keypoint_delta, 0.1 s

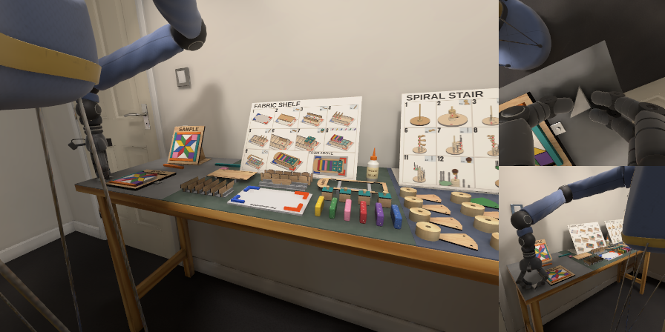R -592 246 849, 0 100 1, -61 0 79, 26, tips 0 -25 159, 15 24 160, -15 23 160. Camera 254, -1 26 97, 100 5 0

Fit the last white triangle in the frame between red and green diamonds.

R501500499495500508505500494t500507500i500495500m500495500
